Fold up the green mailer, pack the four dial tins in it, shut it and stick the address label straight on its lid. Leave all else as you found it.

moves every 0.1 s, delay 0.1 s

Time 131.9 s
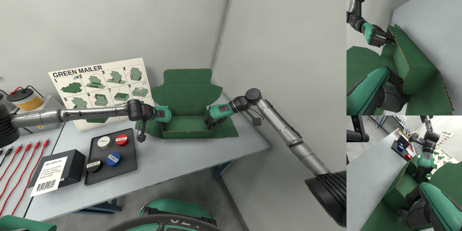C548 R545617339482598506402482495000t518539623i522552626m505549624r490540560l482532570e594580261 L487618347492583555400495493000t515461624i524450626m507449624r490458556l478459551e395548288 E508542

hold
hold
R501503501492502500500
R501503503485503499500
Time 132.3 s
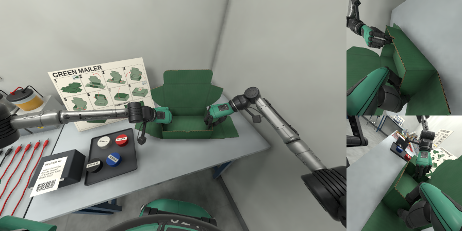C548 R545617339482598503402482496000t518539623i522552626m505549624r490540560l482532570e593579262 L486618347491582556400494493000t515461623i523450626m505449624r489457556l478459551e394549288 E508542

R500504503483503499500
R500504503485501500500
R500505502488500500500
R501507502489501499500l500500502
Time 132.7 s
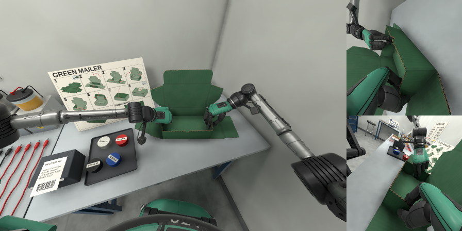C548 R545617340482597482402482503000t518539623i522551626m505549623r490540560l482532569e588576270 L486618347491582556400494493000t515461623i523450626m505449624r489457556l478459551e394549288 E508542

R501509502490501499500l500501504
R501511501492501499500l499501506 L500505500499499500500
R501512501l499502508
Rl499503509 Li494521489m500513493
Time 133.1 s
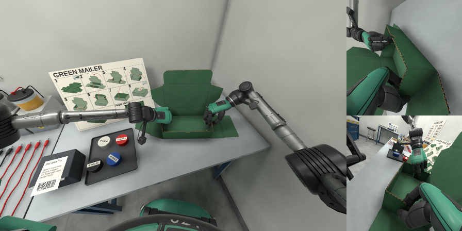C548 R545616340482595475402483504000t518538623i522551626m505548623r490540559l483532568e586574274 L487618348491582556400494493000t515461623i523450626m505449624r489457556l478459551e395549289 E508542

hold
hold
R500512500493500501500 L500502500t504472487i495516493m499510495
R501512500 L500500500t501490497i499506498m499504499
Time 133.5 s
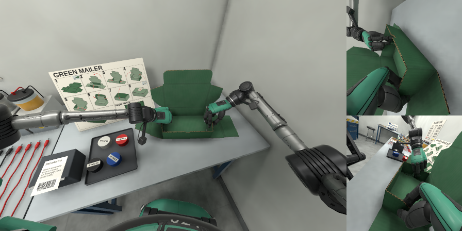C548 R545616340482595476402483504000t519539623i522551626m505548623r490540560l484532571e586574273 L487618348491582557400495492000t515461623i523450626m506449624r489457556l478459551e395549289 E508542

R501512500493501502500 Lt500501500i499500500m500499500
R500512499494501502500 L499500501i498498500
Lt500501499i499496500m501498499
L500500502t500501500i500497500m500498500
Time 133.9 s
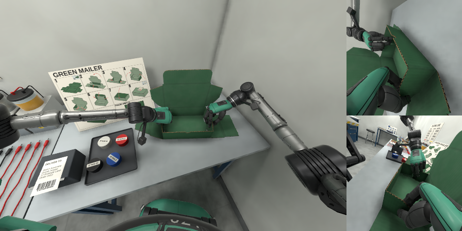C548 R545616340479595475402479504000t518538623i522551626m505548623r490540560l484532573e586574273 L486618347491582556400494492001t515464624i524449626m505447625r489457556l478459551e394549288 E508542

L500499502t500505500i500492500m500494500r500501501l500501501
L500494501499501499500t500511500i500486498m500488501r500500503l501502503
L498477499493503496500t500515500i500477498m500484501r500502506l501502505
L495462498487505494500t500510500i500484499r500501503
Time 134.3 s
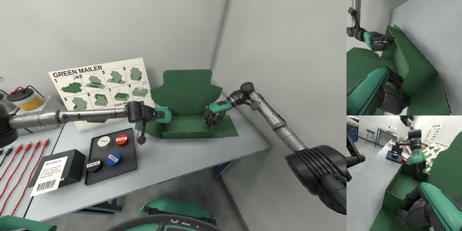C548 R545616340479594475402479504000t518538623i522551626m505548623r490540560l484532573e586574273 L486617347492583555400495493011t515469624i523443626m506441624r490458557l478460552e394548288 E508542

L490459497485506491500t500504500i500492500r501503504
L484467496485506489500m501497500r500502504l500500502
L476477496486505487500i500501501
L469485496486504487500r500500502l500500502
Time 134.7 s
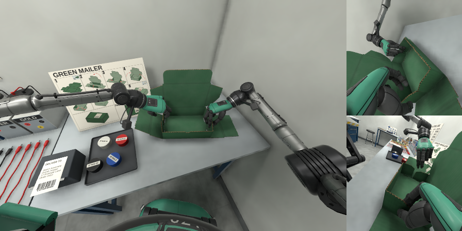C548 R545616340479594475402479504000t518538623i522551626m505548623r490540560l484532573e586574273 L482601344506592539400506501034t515478624i523428625m506429625r490460563l479461556e388538284 E508542

L466489496486503487500r500499501
L466490497486503486500r500499501l501500502
L466490497486503486500
L468491497487503488500r500500501
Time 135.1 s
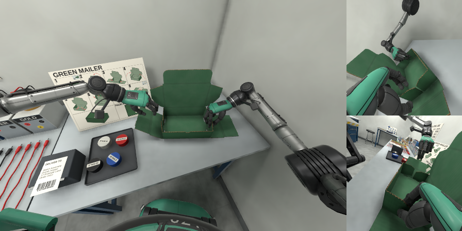C548 R545616340479594475402479504000t518538623i522551626m505548623r490540560l484532573e586574273 L469595340526595519403526503034t515478624i523428626m507428625r490460565l478461558e381539274 E508542

L480495498492502492500
hold
L500501502
hold
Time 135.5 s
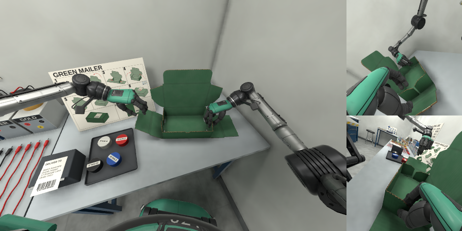C548 R545616340479594475402479504000t518538623i522551626m505548623r490540560l484532573e586574273 L461592338538592508407538502034t515478624i523429626m507428625r490460566l479461559e379539270 E508542

hold
L500501502499500500500
L493503502
L481506502
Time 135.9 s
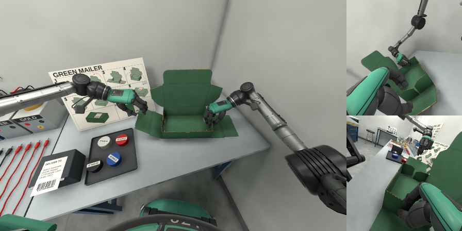C548 R545616340479594475402479504000t518538623i522551626m505548623r490540560l484532573e586574273 L461592338538592507407538502034t515478624i523429626m507428625r490460566l479461559e379539270 E508542

L472508502500500499500
L470509502
L469518502
L470532501499500502500
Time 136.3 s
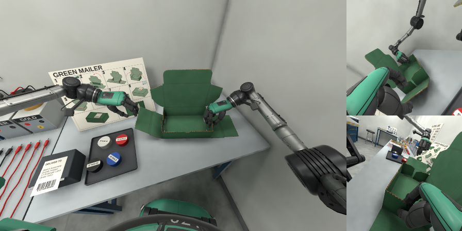C548 R545616340479594475402479504000t518538623i522551626m505548623r490540560l484532573e586574273 L449595339539592508408539502034t515478624i523429626m507428625r490460566l479461559e378539267 E508542

L479542501499500503500
L495547502e506508511
L515535503501500499500
L535511504502500495500
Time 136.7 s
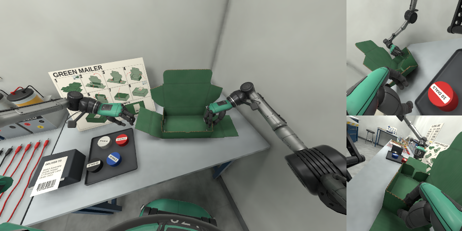C548 R545616340479594475402479504000t518538623i522551626m505548623r490540560l484532573e586574273 L443613338537593507407537502034t515478624i523429626m507428625r490460566l479461559e379542268 E508542

L544491503502501492500
L543477503502501491500
L543474504503500491500
L545479505504500493500e506511506
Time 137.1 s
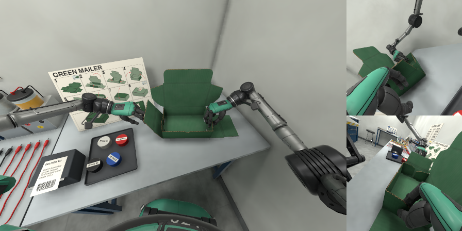C548 R545616340479594475402479504000t518538623i522551626m505548623r490540560l484532573e586574273 L461607339548587509412548504034t515478624i523429626m507429625r490460566l479461559e381545272 E508542

L547488505505501496500e509518508
L546496505506500499500m499500500
L541505505507499504500
L532512505507498509500
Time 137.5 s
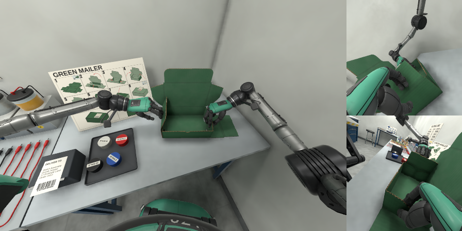C548 R545616340478594475402479504000t518538623i522551626m505548623r490540560l484532573e586574273 L481603341551584516414550508031t515478624i523432625m506430625r490460566l479461559e385550276 E508542

L524516503506497513500m500498501
L515519501505496516500i501489502
L507519500505495517500i501491501
L503518502505495517500
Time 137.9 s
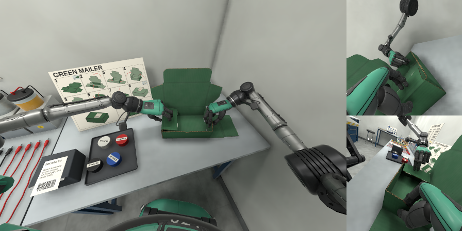C548 R545616340479594475402479504000t518539623i522551626m505548623r490540560l483533573e586574273 L488608341533591526406532508035t515478624i523427625m506428626r490460566l479461559e389549282 E508542

L502515504506495517500e509477516
L502511506507494517500t501497500i500502500m500503499
L502506505506494516500t501493499i500505499m500505498r500500498l500500499
L501504502505494516500r500500497l500500498
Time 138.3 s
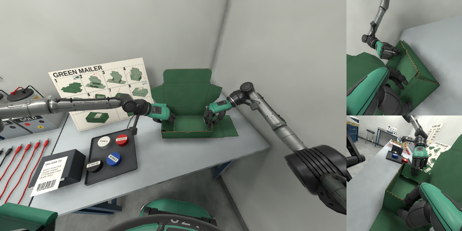C548 R545616340479594475402479504000t518538623i522551626m505548623r490540560l483533574e586574273 L489614342508593536400508502035t515477624i524424625m506428625r490460566l479461559e393541289 E508542

L500503502504494513500m500504499l500500497
L500501503r500500497
Lt500496499i499503500l500499498
Lt501494499i499503500m500503500r500500497l501499498
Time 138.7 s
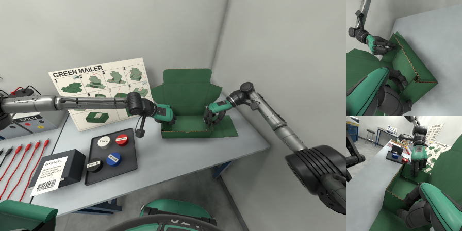C548 R545616340479595475402479504000t518539623i522551626m505548622r490540560l483533574e586574273 L488614342493591540400494496030t515474624i524427625m506430625r490460563l479461556e396539292 E508542

Li499504500m500504499r500500497l501499498
Lt501496500i500503500m500503500l501499498
Lt500499500i500501500m500502500r500499498l500499498
L500502504m500501500l500500499
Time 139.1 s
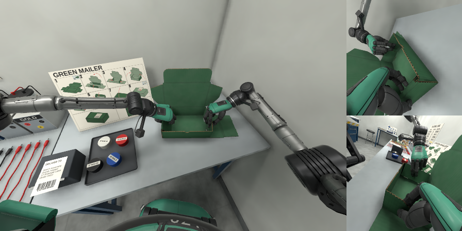C548 R545616340479595475402479504000t518539623i522551626m505548622r490540560l483533574e586574273 L488614342493591540400494496029t515473624i523428625m506431625r490460560l479460554e396539292 E508542

Lt500501500r500499500l500500501
L500502503500500501500i501500500r500499502l500501502
Lt500501500m501500500r500500503l500501503
Li500499500
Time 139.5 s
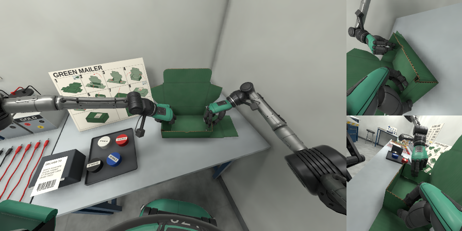C548 R545616340479595475402479504000t518539623i522551626m505548622r490540560l483533574e586574273 L488614343493591541400494496030t515475624i524427625m506431625r490459560l478460555e396539292 E508542

L500502502500499501500t500498500i499502500m500501500r500500502l501500502
L500504503503498506500t500495499i499503500m499503499
L500506505506497511500
L500506506505497510500t500495499i500504499m500504499
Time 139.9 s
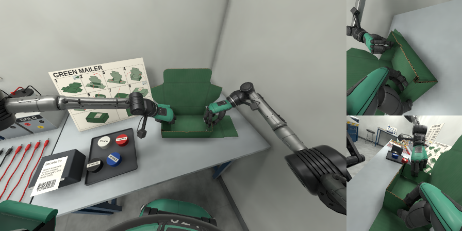C548 R545616340479595475402479504000t518539623i522551626m505548622r490540560l483533574e586574273 L488615343487589544401488494028t515473624i524428625m506431625r490459563l479460557e397539293 E508542

L500505504502497506500t501495499
Rl499500495 L499505502500498503500t501494499m500503500
Rl499499494 L498505502t501493499i500503500m500503500l500500499
Rl499499493 L498504502t501492499m500504500r500500499
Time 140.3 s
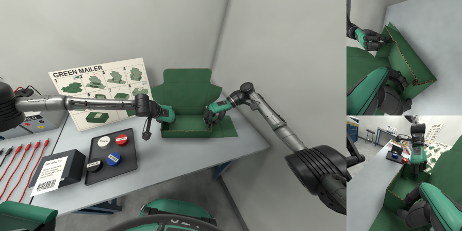C548 R545616340478594475402479504000t519539623i522551626m505548622r490540560l483533571e586574273 L487616344478586546402481490023t515471623i524431624m506434624r490459563l479460557e400540295 E508542

Rl499499495 L498503502t500492498i499504500m500505499
Rl499500499 Lt500491497i499505499m500506498
Rl500501505 L499502502t501490497i499506499m500507498
L498501501500501499500t501490498m500508498r499500499l500500499
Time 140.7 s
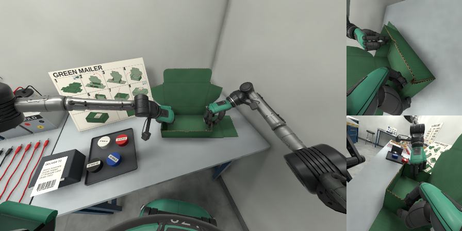C548 R545616340479594474402479504000t519539623i522551626m505548622r490540559l481531564e585574273 L487616344478586546402480490017t515467623i523434625m506435624r490459562l479460556e400540295 E508542

L498501501500502497500t501489497i500505499
L498501501500503495500t501489497i500506499m499509497r500500498l500500498
L497501501499503494500t501487496i499507498m499510496r500499498l500499498
L497501501499503494500t501487496i499508498m499510496r500499498
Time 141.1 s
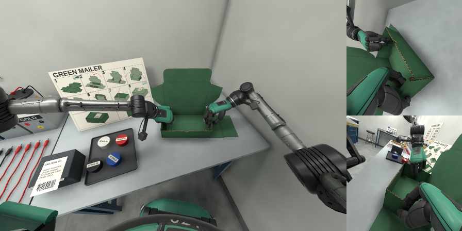C548 R545616340479594474402479505000t519539623i522551626m505547622r490540560l482532568e585574273 L486616344484587547401486493013t515464622i523436625m506437625r490459560l478460555e398540293 E508542

L498501502500503494500t502487496i499508498m500511496e492495494
L498501502500504494500t502486495i499509498m500512495r500500499
L498500502500504494500t502485495m499512495
R501511498 L498500501500503494500t502484494i499510497m499513494r500499499l500500499
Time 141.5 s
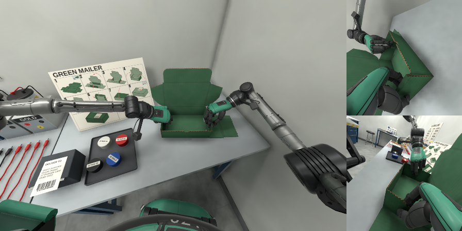C548 R545616340479594473402479505000t519539623i522551626m505547622r490540560l482532568e585574273 L485616344495588547400495499008t515462622i523438625m507439625r490458559l478459553e395539291 E508542

L498500501500503494500t502483494m499514494r500499498
L498500501499503494500t503483493i499511496m499515493
L498500502499503494500t503482493i498512496m499516493l501499499
L498500502500502496500t503481492i498513496m499517492
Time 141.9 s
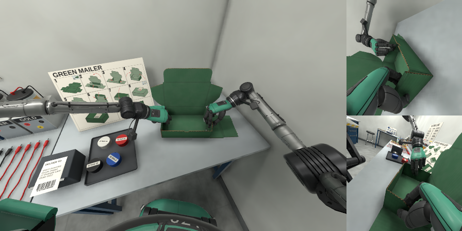C548 R545616340479594473402479505000t519539623i522551626m505547622r490540560l482532568e585574273 L485616344505588547400504503006t515460622i524438625m506439625r490457557l478459552e392538288 E508542

Li498513495
L500501501t503480491i498514495m499518490
Lt503479491m499519490
Lt503478490i498515495
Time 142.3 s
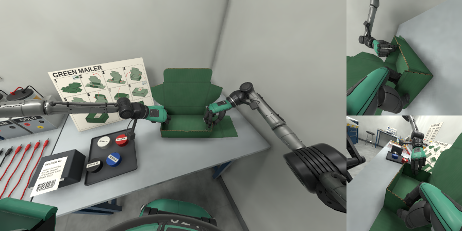C548 R545616340479594472402479505000t519539623i522551626m505547622r490540560l482532569e585574274 L485616344508588547400506504005t515460622i523439625m508439626r490457557l479458552e392538288 E508542

Rl501501503 L500501500499501499500t502481492i498513495m497518491
Rl501501504 L499501500498502497500t502477489i498514494m494519490r500500499l500500499
Rl501501505 L498500500498502496500t503475488i497515494m494520489
L498500501498502495500t504474487
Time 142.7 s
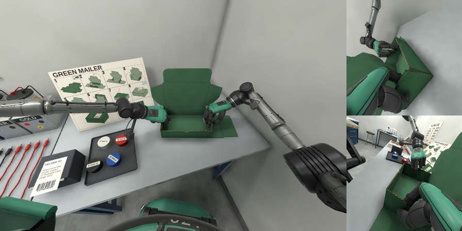C548 R545616340479594472402479505000t519539623i522551626m505547622r490540560l483532570e585574274 L485616344511588545401509506005t515460622i524440625m506440625r490457557l479458551e392537288 E508542

L499500502498502496500t505473486i497516493m500520488
Lm498521488e499501499
Li498517493m497521487
Lt504477489i498515494m497520489
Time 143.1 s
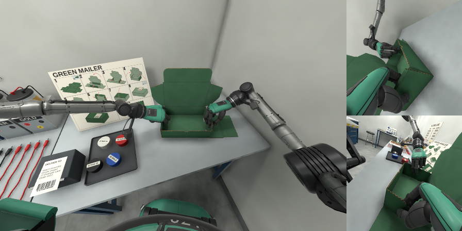C548 R545616340479594472402479505000t519539623i522551626m505547622r490540560l483532572e585574274 L484616344516589543401514508004t515459622i523440625m507440625r490457556l478458551e391538287 E508542

Lt505473486i498517493m499522487
Lt505475488i497515494m499521488r499499499
L500501501499500500500t503482492i498511495m497516491
L502503503494498503500t502488496i499509497m499513493
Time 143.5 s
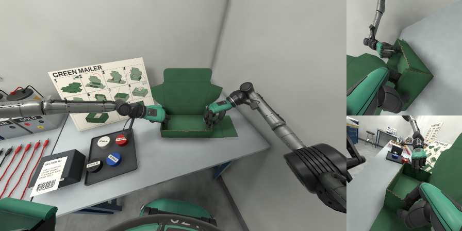C548 R545616340479594473402479505000t519539623i522551626m505547622r490540560l483532572e585574274 L484616344516589543401513508004t515459622i523440625m505440625r490457556l478458551e391538287 E508542

L503506506489496507500
L503508507485497507500t503487495m498515492
L502510507482498505500i499507497m498513493
L501512507481499502500i499504498m499511495
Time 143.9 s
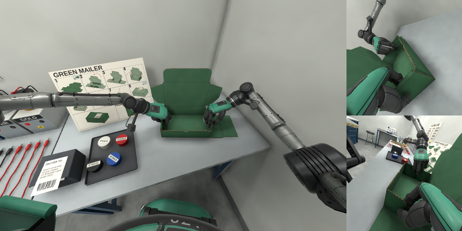C548 R545616340479594473402479505000t519539623i522551626m505547622r490540560l483532572e585574274 L485617345507596528400506503005t515462623i524442624m506442623r489457555l478458551e395536292 E508542

L500513507481500501500t503485495i499503499m500508497
L499514506483500501500t502483494i499503499m501506499
L499517505487499500500m500505499
L498518504491499501500t502482493
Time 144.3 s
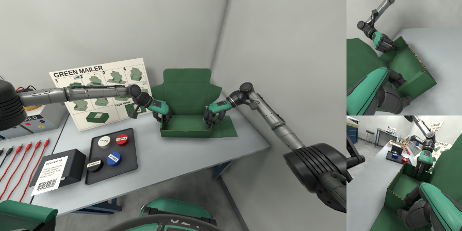C548 R545616341479594473402479505000t519538623i522551626m505547622r490540560l483532572e585574275 L486617347505600506400505502006t515466624i523444623m506445623r489457554l478458550e401540297 E508542

L498519503494499502500r500500502
Lt502482494i500501500m500503499
hold
hold
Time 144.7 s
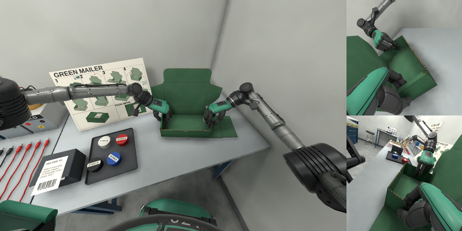C548 R545616340479594473402479505000t519539623i522551626m505546621r490540560l483532572e585574275 L486617347504600505400504502006t515467624i523445623m506445623r490457553l478458550e403540298 E508542

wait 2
Lt503475490i499503498m500506497l500500501
L497520500495500499500t505464482i498509496m499512494r500500503
L498521500495500498500t505462480i498510495
Lt505461480i499511495m499513493r500500502
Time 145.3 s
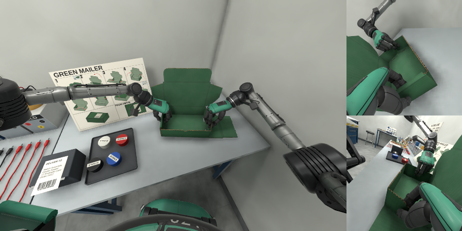C548 R545616340479594473402479505000t519539623i522551626m505546621r490540560l483532572e585574275 L486617347505600505400505502005t515466624i522446622m506446622r490457554l478458551e403540298 E508542

L498521500494499500500l501500500
L498521500494499503500
L499521500494499506500i498509496
L499520499495499507500
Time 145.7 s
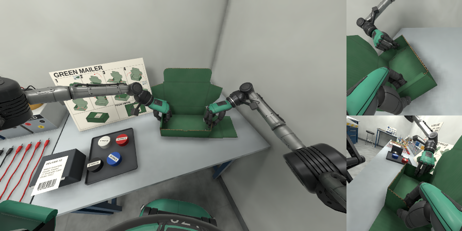C548 R545616340479594473402479505000t519538623i522551626m505546621r490540560l483532572e585574275 L486617348502600504400502502004t515466624i524447622m505446622r490457553l478458551e403540298 E508542

L499520499495499506500
L499520499
hold
hold
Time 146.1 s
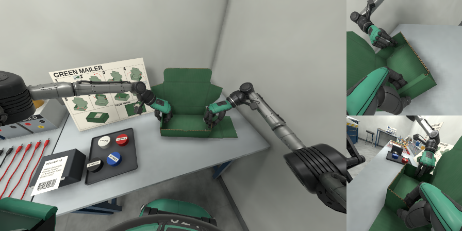C548 R545616340479594473402479505000t519538623i522551626m505546621r490540560l483532572e585574274 L486618348496600503400496501004t515466624i523447622m505446622r490457553l478458551e406537300 E508542

L498516499497500498500t505464483i498508497m500511495
L497513499498500496500t504471488i499504499m500508497
L497511499499500495500t503477492i499501500m500505499
L497508498499500494500t502481493i499500500m500504499
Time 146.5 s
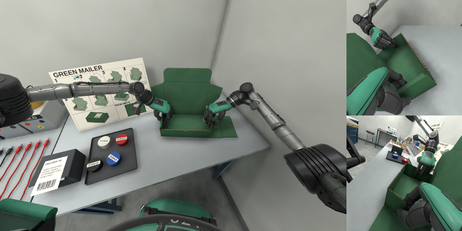C548 R545616340479594473402479505000t519539623i522551626m505546621r490540560l483532572e585574274 L486617347499600504400499501005t515466624i523446623m506446622r490456554l478458551e404538299 E508542

Rl498501497 L498506498500500494500t502484495i500499501m500503500
Rl498500496 L498503498500500494500t502486495i500499500m500502499
Rl498501496 L498501498500500493500t502488496
L499499499501500493500t501489497
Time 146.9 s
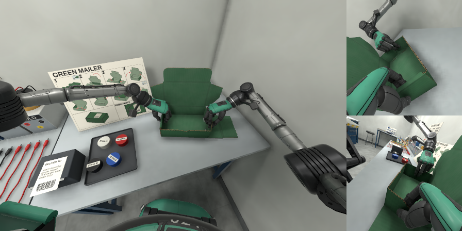C548 R545616340479594473402479505000t520539623i522551626m505546621r490540559l482532568e585574273 L485617346507600506400507502007t515466624i523444624m506444624r490456556l478458551e401540296 E508542

Rl500501500 L500498500t501491498
Rl501500504 Li500500501m500503499
Lt501492498
hold
Li500499500
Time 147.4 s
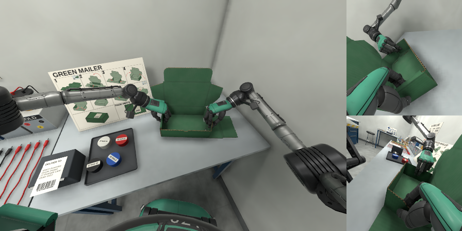C548 R545616340479594473402479505000t519539623i522551626m505546622r490540560l483532569e585574273 L485616346512599507401512502008t515466624i523443624m506443624r490456556l478458551e399542294 E508542

hold
L501501500
hold
L501501500t501492498
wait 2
L501502500499500500500t501489496i500502499m500505497r500501501
L500505499495500500500t503477491i499507497m499511494r500501502l501501501
L499509498492499500500t505465482i498514494m499516490
